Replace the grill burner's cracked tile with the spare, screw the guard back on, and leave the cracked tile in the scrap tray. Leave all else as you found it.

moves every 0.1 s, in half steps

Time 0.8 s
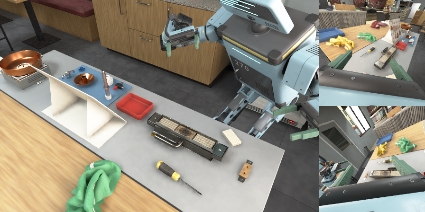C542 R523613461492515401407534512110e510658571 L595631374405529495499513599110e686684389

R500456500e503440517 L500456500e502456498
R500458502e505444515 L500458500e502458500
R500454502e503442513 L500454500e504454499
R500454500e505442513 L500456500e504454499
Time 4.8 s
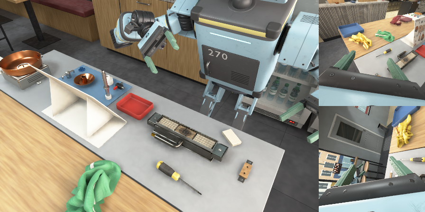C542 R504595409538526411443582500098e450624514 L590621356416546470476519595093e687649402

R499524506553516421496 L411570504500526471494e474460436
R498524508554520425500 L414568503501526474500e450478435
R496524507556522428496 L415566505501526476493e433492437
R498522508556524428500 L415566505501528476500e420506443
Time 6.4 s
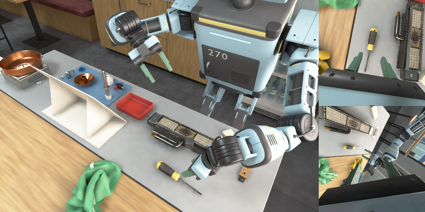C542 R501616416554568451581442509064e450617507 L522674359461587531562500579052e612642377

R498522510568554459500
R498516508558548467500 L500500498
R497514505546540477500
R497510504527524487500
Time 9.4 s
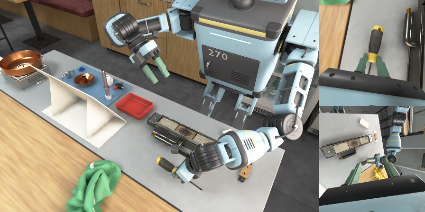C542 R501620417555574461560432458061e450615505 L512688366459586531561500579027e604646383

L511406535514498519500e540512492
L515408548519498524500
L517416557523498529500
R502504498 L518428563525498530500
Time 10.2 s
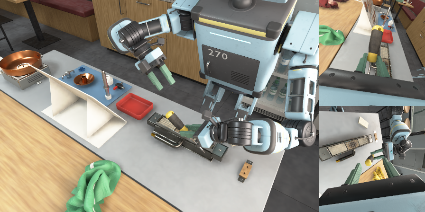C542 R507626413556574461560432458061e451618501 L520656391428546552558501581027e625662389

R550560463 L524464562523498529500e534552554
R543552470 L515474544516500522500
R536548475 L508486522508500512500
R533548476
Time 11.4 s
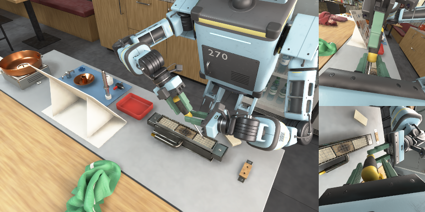C542 R522646403555574462561433457054e457628489 L524650401421527555558500582027e631670398

R508506510503500505460
R505502507503500505460
R502502502502500502460 L500502500502500500500
R500500500
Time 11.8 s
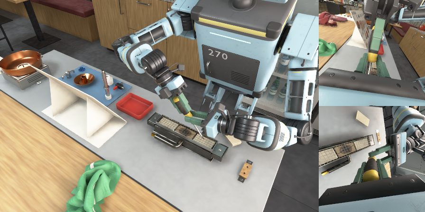C542 R523646404553576463562435456029e457626489 L524650401421526556558500582027e631670398

L500500500
hold
hold
L500500500500500500524
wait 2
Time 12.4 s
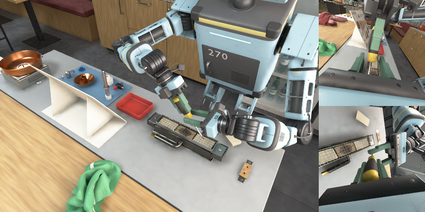C542 R523646404553576463562435456029e457626489 L524650401421526556558500582050e631670398

hold
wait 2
L507498495
L519494486
L534488474
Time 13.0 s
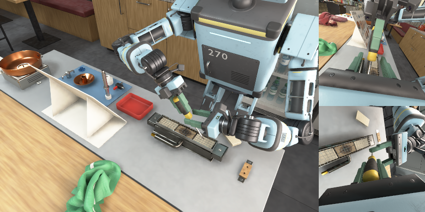C542 R523646404553576463562435456029e457626489 L526649400421526556558500582051e632669398

L545486468
L545486468
L536488475
L521492486
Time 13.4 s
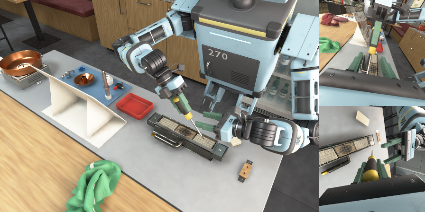C542 R523646404553576463562435456029e457626489 L535647393421526556558500582051e639667395

hold
hold
hold
L520508484496498489500
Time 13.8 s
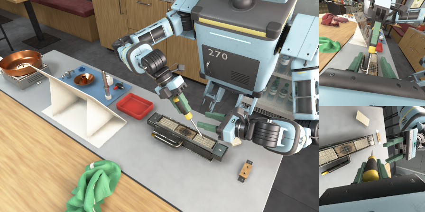C542 R523646404553576463562435456029e457626489 L536646393421527556558500582051e640667395

L544516466492494478500
L567522451490490469500
R504500499502504500500 L582528441487486463500
R520500494516516501500 L587530436486484460500e564456474
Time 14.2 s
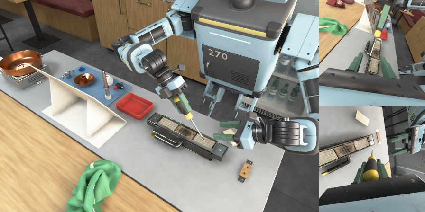C542 R524646404552577463561436453029e457626489 L551651381426550545549494587051e651660389

R538498485532528504500 L589530435484484460500e562456478
R553498478542542507500 L589530435484484460500e559452482
R562498476545552509500 L591528433484482460500e558448485
R564496476544556513500 L591528433483480462500e553450489
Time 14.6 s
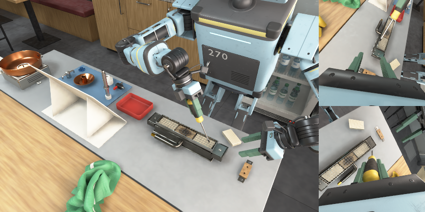C542 R535646399537589474543459420029e464620473 L570657367439574529535492593051e664650385

R564496478542558515500 L591528433483480462500e551454492
R562494478538560516500 L591526435481480463500
R562494478535562517500 L584522438481480465500
R562494478530562521500 L567518453485484472500
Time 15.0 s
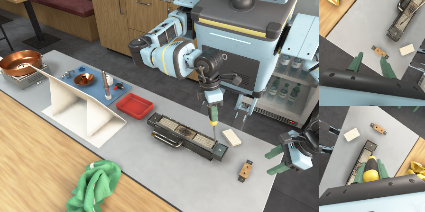C542 R549645394516598489505488401029e481610453 L589663353458590510519498598051e674640384

R560494478526562522500 L548512467490488482500
R551494482520552521500 L524508482
R535496487515538515500 L507504495498498498500
R518496493507520507500 L500500500
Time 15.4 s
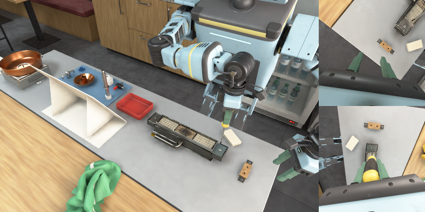C542 R558644391500600500472500404029e500604442 L594664350463593505515500599051e677637384

R504498499502506502500
hold
hold
R504516499
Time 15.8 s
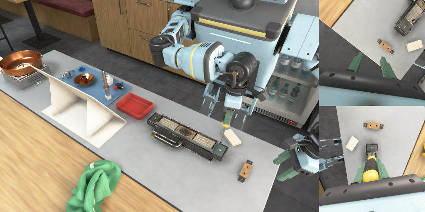C542 R558644391500600500471500404029e501603441 L594664350463593505515500599051e677637384

R506532499
R504534501 L498500500
R502528500
R502520500
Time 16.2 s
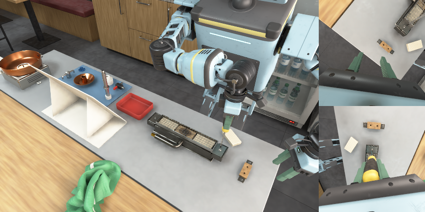C542 R559651391500600500471500404029e501607441 L593664350463593505515500599051e677637384

R502514500
R500512500e498498502
R500510500
R500506500
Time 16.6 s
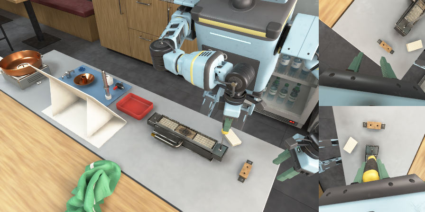C542 R560654391500600500471500404029e501607442 L593664350463593505515500599051e677637384

hold
hold
R500498500
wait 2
R500502500
R500506500
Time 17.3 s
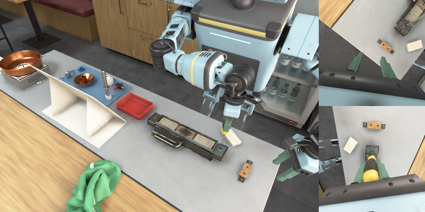C542 R560654391500600500471500404029e501608442 L593664350463593505515500599051e677637384

hold
hold
R500498500
R500492500
R500494500
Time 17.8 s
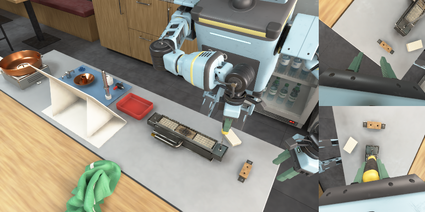C542 R560654391500600500471500404029e501608442 L593664350463593505515500599051e677637384

R500502502
R500506502
R500506500
hold
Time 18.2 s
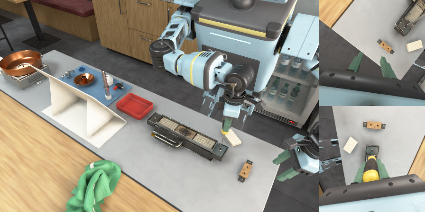C542 R559654391500600500471500404029e501608442 L593664350463593505515500599051e677637384

hold
R500506500500452500500
R500508500500402500500
R500508500500382500500e498494502
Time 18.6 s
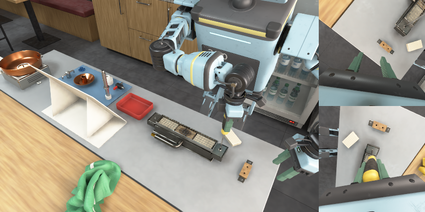C542 R559654391499600500505500400029e501608442 L593664350463593505515500599051e677637384

R496508499500380498500e496492501
R498508500500380498500e496496501
R498508500500378498500e498498500
R500504500500378500500e500498498
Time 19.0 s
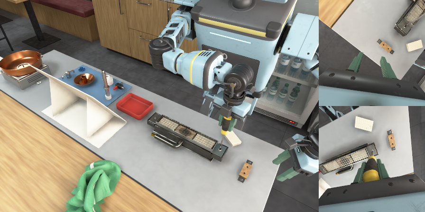C542 R559654391500600500581500441029e500606442 L593664350463593505515500599051e677637384

R500504500500380500500
R500504500500382500500
R498504498502384498500e502494500
R498504498502382498500
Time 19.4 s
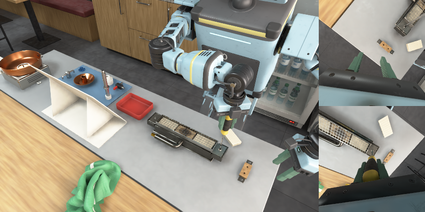C542 R559654391500600500597500524029e500605442 L593664350463593505515500599051e677637384

R502504500500382500500
R502504500500382500500
R502504500500380500500e502494498
R502504502500380500500
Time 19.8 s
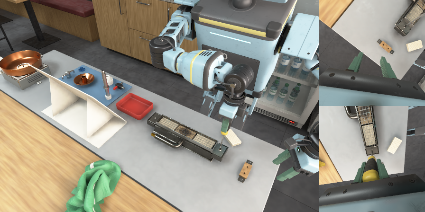C542 R559654390500600500543500590029e501604442 L593664350463593505515500599051e677637384

R502504502500380500500
R502504500502378500500e502498498
R502504500502380500500
R502504500502380500500
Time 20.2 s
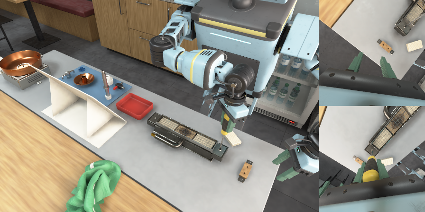C542 R560654390500600500457500590029e501604442 L593664350463593505515500599051e677637384

R500504502500380500500e500496500
R498504502500382498500
R500504502500386500500
R500498502500424500500
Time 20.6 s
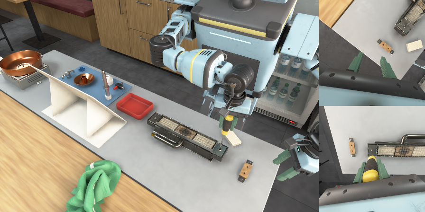C542 R560654391500600500403500525029e501603442 L593664350463593505515500599051e677637384

R500490498502474500500
R498488498502540500500e502488498
R502492502500592502500e502490498
R500500502500614502500e500498500
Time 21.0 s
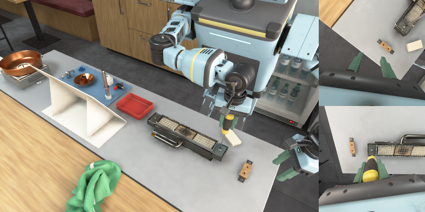C542 R560653391500600500410500544029e501602442 L593664350463593505515500599051e677637384

R498500500500618500500
R498500500500618500500
R498500498502618500500
R500500498502620500500e502498498
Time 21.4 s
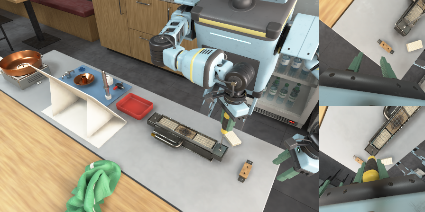C542 R559653390500600500477500597029e501603442 L593664350463593505515500599051e677637384

R500500502500618500500
R500498502500618502500
R498498502500620500500
R500500502500618500500e500500500
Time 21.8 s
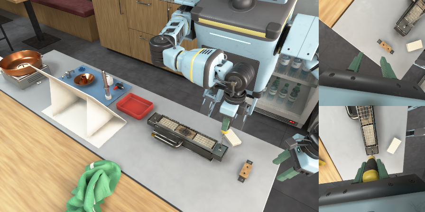C542 R559653391500600500561500579029e500604442 L593664350463593505515500599051e677637384

R500500500502618500500
R500500498502618500500
R500502502500616500500e500502498
R502500502500618502500
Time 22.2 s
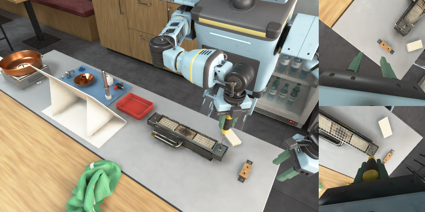C542 R559653391500600500600500504029e501604442 L593664350463593505515500599051e677637384

R502498502500618502500
R500500502500616500500e500502500
R500500500500614500500
R500500500500618500500
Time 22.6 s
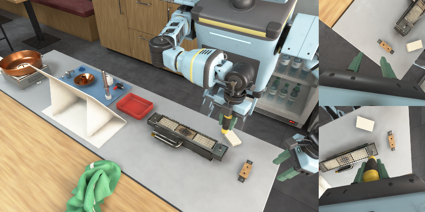C542 R559653391500600500569500427029e501604442 L593664350463593505515500599051e677637384

R502500500500620500500e500504500
R502500500500618500500
R500500500500616500500
R500506500500584500500
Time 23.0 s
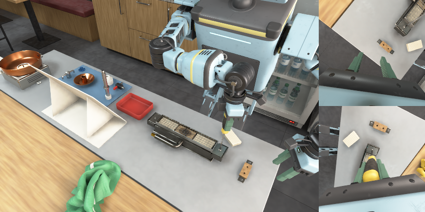C542 R559653391500600500487500401029e501606442 L593664350463593505515500599051e677637384

R500512500500536500500
R500512500500474500500e500498500
R500506500500418500500e500492500
R500504500500388500500
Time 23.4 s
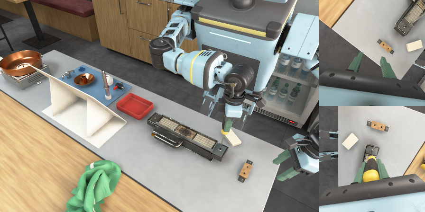C542 R559654391500600500499500400029e501606442 L593664350463593505515500599051e677637384

R500504500500380500500
R500504500500378500500e498496500
R496504499500382498500
R498504500500384498500
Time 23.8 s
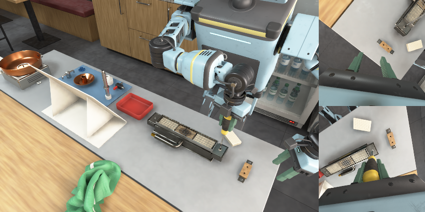C542 R559654391500600500575500434029e500605442 L593664350463593505515500599051e677637384

R500504500500380500500e500496500
R500504500500380500500
R500504500500380500500
R500504498502380500500e502496500
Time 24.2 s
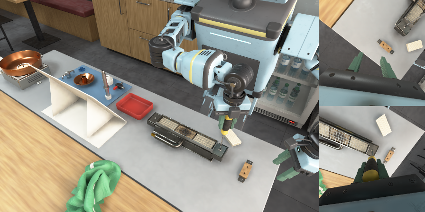C542 R559654391500600499599500516029e500605442 L593664350463593505515500599051e677637384

R500504498502382500500
R500504500500380500500
R502504500500376500500e500496500
R502504500500378500500
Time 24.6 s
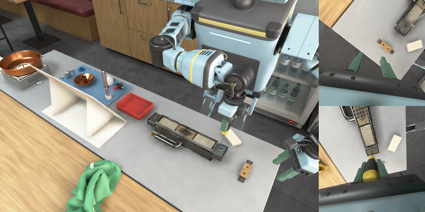C542 R559654391500600500551501586029e500604442 L593664350463593505515500599051e677637384

R502504498502378500500
R500504502500378500500e500498500
R498504500500378498500
R498504500500378498500
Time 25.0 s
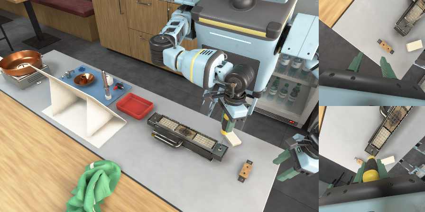C542 R559654390500600500466500594029e501603442 L593664350463593505515500599051e677637384

R502504500500378500500e502498498
R504504501500380502500
R502504500500378500500
R500504502500404500500
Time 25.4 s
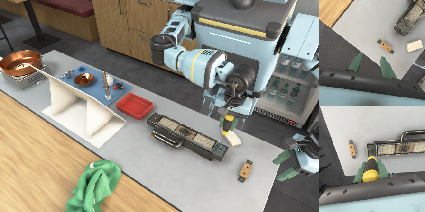C542 R560654390499600500405499532029e501603441 L593664350463593505515500599051e677637384

R500504502500452500500
R500504502500486500500e498496502
R500504500
hold
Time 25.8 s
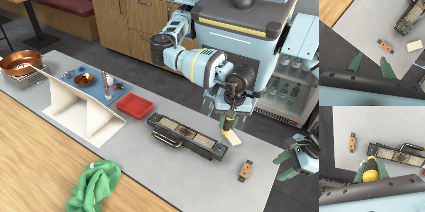C542 R560654391500600500401500512029e501602442 L593664350463593505515500599051e677637384

R500500500
R500492500
R500488500500526500500
R498492500500574500500
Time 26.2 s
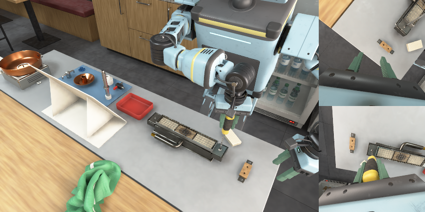C542 R560653391500600500402500519029e501602442 L593664350463593505515500599051e677637384

R498498500500606500500e498498500
R498500500500618500500
R498500498502620500500
R498498500502620500500e502498500
